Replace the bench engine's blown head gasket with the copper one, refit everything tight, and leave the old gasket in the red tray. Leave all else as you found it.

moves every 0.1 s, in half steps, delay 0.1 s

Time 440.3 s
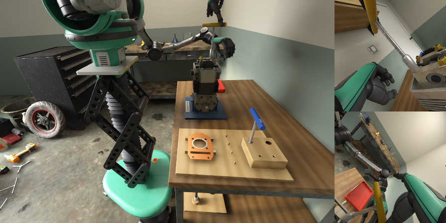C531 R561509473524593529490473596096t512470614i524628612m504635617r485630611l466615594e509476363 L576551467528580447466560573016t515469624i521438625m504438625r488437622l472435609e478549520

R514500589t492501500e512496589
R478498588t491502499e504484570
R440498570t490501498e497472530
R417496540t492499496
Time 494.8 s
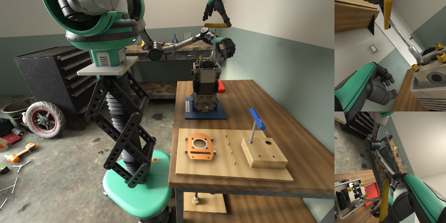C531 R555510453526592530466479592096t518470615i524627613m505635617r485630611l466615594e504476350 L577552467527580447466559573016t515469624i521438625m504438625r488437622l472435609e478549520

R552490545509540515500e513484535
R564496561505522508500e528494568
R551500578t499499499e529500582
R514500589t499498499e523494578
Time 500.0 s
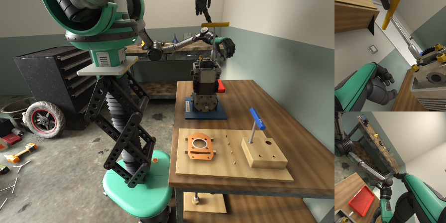C531 R543508469525592529492472596096t499475614i524628613m505635617r485630611l466615594e501463352 L576551468528580447466560573016t515469624i521438625m504438625r488437622l472435609e478549520

R556500427t503497499
R580500455t501498499e510534497
R590502496t501499499
R585500532t500499499
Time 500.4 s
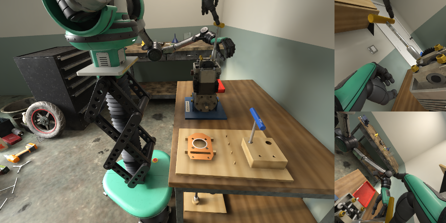C531 R551507456524592530492472596096t502473614i524628613m505635617r485630611l466615594e501469348 L576551467528580447466559573016t515469624i521438625m504438625r488437622l472435609e478549520

R562500567t502498500
R532498585t503498500e530496584
R488498589t500499499
R453496581t493499497
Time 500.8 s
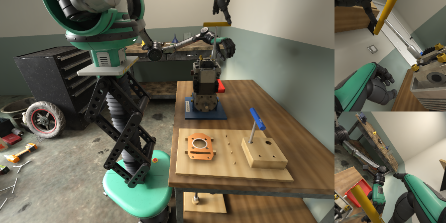C531 R564508467523593529492472596096t504472614i524628613m505635617r485630611l466615594e508472362 L577552468527580447466559573016t515469624i521438625m504438625r488437622l472435609e478549520

R422496551t495500498
R409496516t501500500e480454478
R413498472t505499501
R427500442t506499502
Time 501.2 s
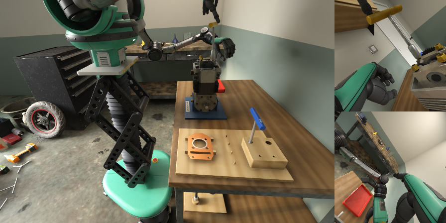C531 R550507477524593529492472596096t499471612i524628613m505635617r485630611l466615594e505462363 L577552468527580447466560573016t515469624i521438625m504438625r488437622l472435609e478549520

R456500432t503500501
R482500437t497501499
R502500454t492499496
R507498469t498499498e490506477
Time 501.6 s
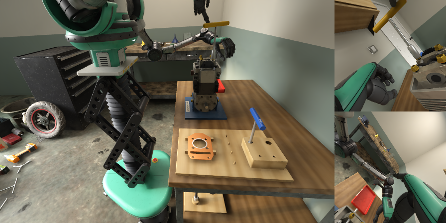C531 R542507466525592529492472596096t502472614i524628613m505635617r485630611l466615594e501462352 L576551467528580447466560573016t515469624i521438625m504438625r488437622l472435609e478549520

R501486488t506497500
R494470499498502500500t510497502
R496456500496510498500t505499502
R503454494490522499500t503499500
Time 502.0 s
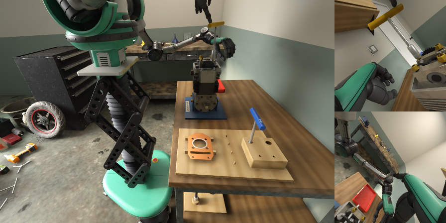C531 R542505462524593529492472596096t504471614i524628613m505635617r485630611l466615594e499462349 L577551467527580447466560573016t515469624i521438625m504438625r488437622l472435609e478549520

R515472485482540498500t503495498e455396530
R522494478476556498500t504494497e437370556
R528506473474564496500e425366585
R532510471471566495500
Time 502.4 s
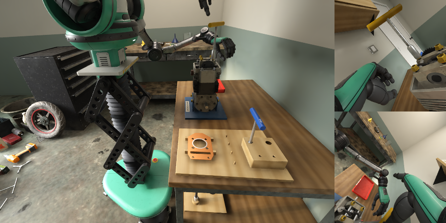C531 R545500458531595508521485597096t510473616i524628612m505635617r485630611l466615594e487437359 L577551467528580447466559573016t515469624i521438625m504438625r488437622l472435609e478549520

R533510469469566495500e443420606
R534508471471564495500e474460589
R528506477480550496500e499490556
R519504486488532497500e509504529
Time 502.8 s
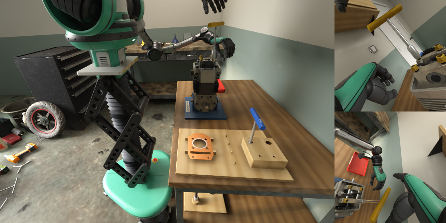C531 R552502451530592476561501580096t511470614i524628613m505635617r485630611l466615594e481427376 L576551468528580447466560573016t515469624i521438625m504438625r488437622l472435609e478549520

R507504491494514499500e509506511
R502502496496504498500e504502504
hold
hold
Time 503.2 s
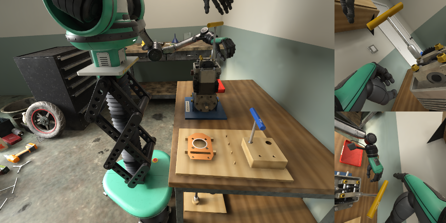C531 R553502449528591469568504573096t511470614i524628612m505635617r485630611l466615594e482428377 L577551467527580447466559573016t515469624i521438625m504438625r488437622l472435609e478549520

R498500502500500500500
hold
hold
hold
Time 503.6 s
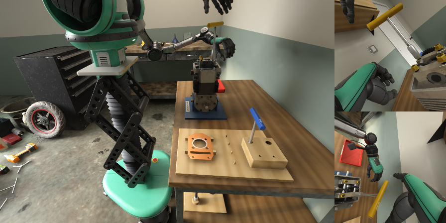C531 R553502449528591469568504573096t511470614i524628612m505635617r485630611l466615594e482427378 L577551468528580447466560573016t515469624i521438625m504438625r488437622l472435609e478549520

Rt506500501i500499501
Rt505506504i498490507
Rt503508504
hold
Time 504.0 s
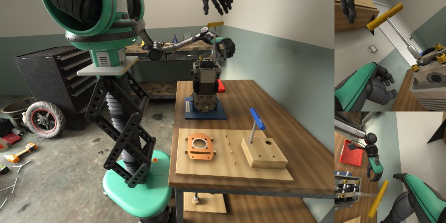C531 R553502449528591469568504573096t516474617i523621617m505635617r485630611l466615594e482427378 L577551467528580447466560573016t515469624i521438625m504438625r488437622l472435609e478549520

hold
Rt500501501
hold
hold
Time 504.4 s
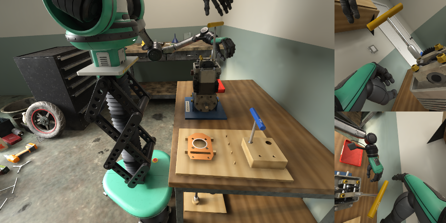C531 R553502449528591469568504573096t515479620i522617619m505635617r485630611l466615594e482427378 L577551467528580447466560573016t515469624i521438625m504438625r488437622l472435609e478549520

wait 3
R500500500
hold
hold
R498516502500494500500e513512491
R496530502498488500500e526524480
R496538500498488502500e534530473
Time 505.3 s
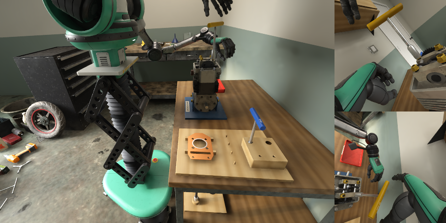C531 R553505450529591470565504576096t516479619i522617619m505635617r485630611l466615594e484430376 L576551468528580447466560573016t515469624i521438625m504438625r488437622l472435609e478549520

R502532496500490500500e532530475
R503528494e526526480
R503524494500498500500e519520486
R504512496e512512495
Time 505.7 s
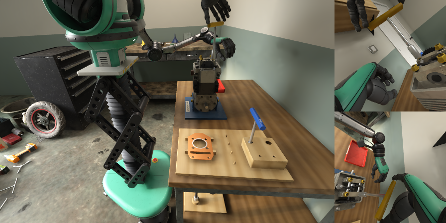C531 R553511449531591471562504579096t516479619i522617619m505635617r485630611l466615594e489434372 L577551467528580447466559573016t515469624i521438625m504438625r488437622l472435609e478549520

hold
hold
hold
Rt499513505m499485507
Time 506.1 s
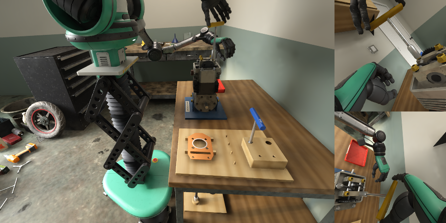C531 R554512449530591471562505578096t516479619i522617619m505635617r485630611l466615594e490435372 L577551468528580447466560573016t515469624i521438625m504438625r488437622l472435609e478549520

Rt499523505m499480509
Rt500521504m500481508
Rt499517500m500483504
Rt500515499m500479506
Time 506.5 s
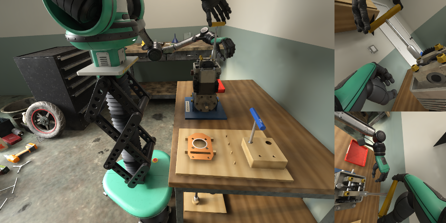C531 R554512449530591471562505578096t516492623i522617619m504623623r485630611l466615594e490435372 L577551467528580447466560573016t515469624i521438625m504438625r488437622l472435609e478549520

Rt503514500
R498498500m501480506
Rt502514501m502482505
Rt502514501
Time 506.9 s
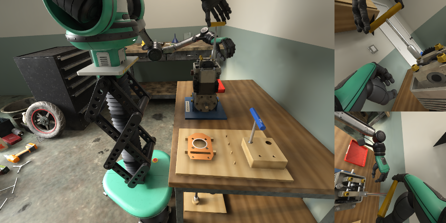C531 R554512449531591471562504579096t521492621i522617619m503621623r485630611l466615594e490435372 L577551468528580447466560573016t515469624i521438625m504438625r488437622l472435609e478549520

Rm503483505
hold
hold
R498500496502500498500
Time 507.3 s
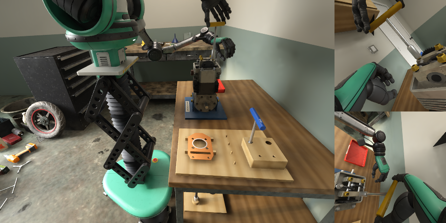C531 R554512449531591471562504579096t523492620i522617619m504621623r485630611l466615594e490435372 L577551468528580447466560573016t515469624i521438625m504438625r488437622l472435609e478549520

R495500494504500498500e500506482
R493498495504500498500e506512477
R498494496e508514481
R500488498
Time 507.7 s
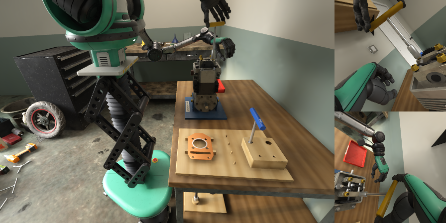C531 R553511448532591473562501579096t524492620i522617619m504621623r485630611l466615594e491437368 L577551467528580447466560573016t515469624i521438625m504438625r488437622l472435609e478549520

R500484500
R498476502
R498472498
R508478477500494500500
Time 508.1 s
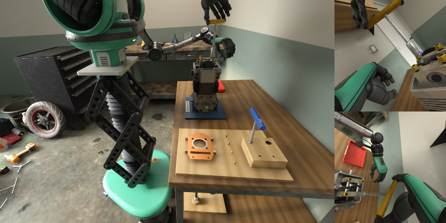C531 R553508448532591473562502579096t523491620i522617619m505620624r485630611l466615594e490437367 L577551468528580447466560573016t515469624i521438625m504438625r488437622l472435609e478549520

R518492452500488500500
R531502421500480500500
R539506402500476500500e488542407
R542506392500472500500e485552403
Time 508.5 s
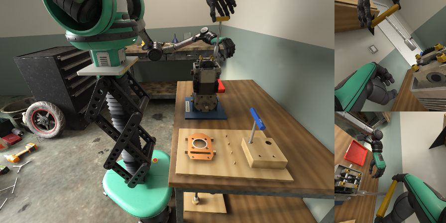C531 R559507435535591477552501586096t523491620i522617619m505620624r485630611l466615594e489442353 L577551468528580447466560573016t515469624i521438625m504438625r488437622l472435609e478549520

R544508392500472500500e484560409
R547518395500472500500e489568421
R548536403500474500500e494574436
R550554413498476500500e502572454
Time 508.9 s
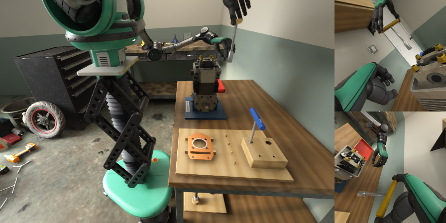C531 R568511415539591485535501594096t523491620i522617619m505620624r485630611l466615594e486455337 L576551467528580447466560573016t515469624i521438625m504438625r488437622l472435609e478549520

R551566421498478500500e507572467
R551572425500478498500e512572477
R552576427500480498500e513568485
R552574427500480498500
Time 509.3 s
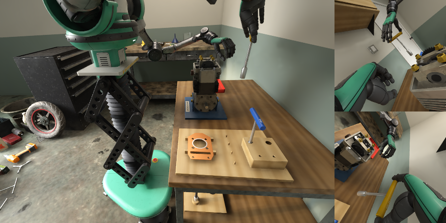C531 R579525399541591491521500598096t523491620i522617619m505620624r485630611l466615594e488470332 L577551467528580447466560573016t515469624i521438625m504438625r488437622l472435609e478549520

R550574427500480498500
R550574427500480498500
R548574425498480498500
R539576424498480500500
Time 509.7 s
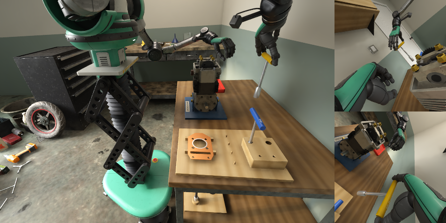C531 R589540385543590497507500600096t523491620i522617619m505620624r485630611l466615594e493483333 L577551467528580447466559573016t515469624i521438625m504438625r488437622l472435609e478549520

R527576419500484500500
R511576417500486498500e507546511
R498576416500490498500e505540508
R494572428498492498500
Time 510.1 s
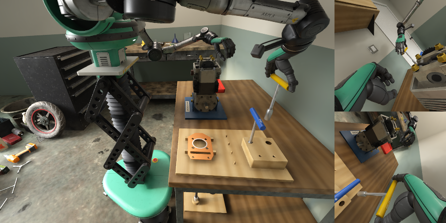C531 R593554371543590501498500600096t523491620i522617619m505620624r485630611l466615594e495492336 L577551467527580447466559573016t515469624i521438625m504438625r488437622l472435609e478549520

R495566444498494500500
R497552468
R499540488
R500522498
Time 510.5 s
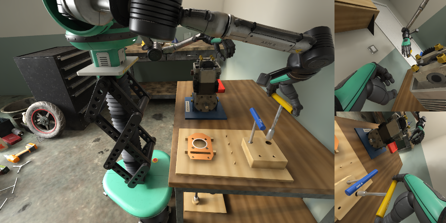C531 R592566361543590502494500600096t523491620i522617619m505620624r485630611l466615594e496499339 L577551467528580447466559573016t515469624i521438625m504438625r488437622l472435609e478549520

hold
hold
hold
hold
R500498502502500496500
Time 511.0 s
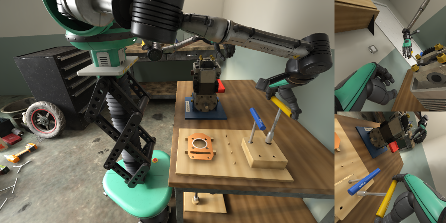C531 R592568361543590502494501600096t523491620i522617619m505620624r485630611l466615594e497501340 L577551467528580447466560573016t515469624i521438625m504438625r488437622l472435609e478549520

R502498504503500492500
R502504502
R500508500
R500510500
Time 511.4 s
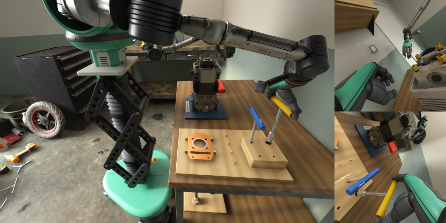C531 R593569361546589503494499600096t523491620i522617619m505620624r485630611l466615594e496502339 L577551467528580447466560573016t515469624i521438625m504438625r488437622l472435609e478549520

R500506500
R500502500
R498502500
hold
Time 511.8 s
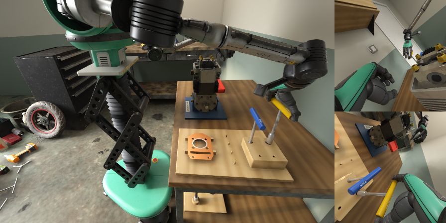C531 R593570361546589503494499600096t523491620i522617619m505620624r485630611l466615594e496503339 L577551467527580447466560573016t515469624i521438625m504438625r488437622l472435609e478549520

hold
hold
R502496502
R502498502500502500500
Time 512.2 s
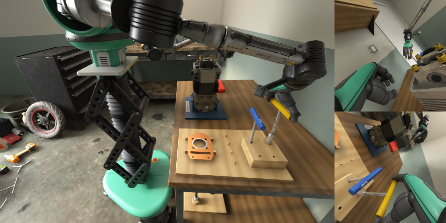C531 R593571361546589503494499600096t523491620i522617619m505620624r485630611l466615594e496503339 L577551467528580447466560573016t515469624i521438625m504438625r488437622l472435609e478549520

R502500502
R500504500
R500506500
R498506500
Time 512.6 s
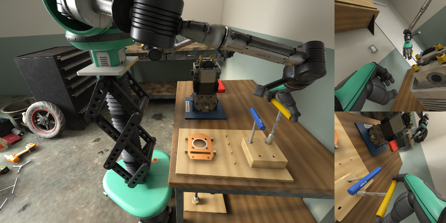C531 R593571362546589503495499600096t523491620i522617619m505620624r485630611l466615594e496503340 L577551467528580447466560573016t515469624i521438625m504438625r488437622l472435609e478549520

hold
hold
hold
R500518500
R500536500
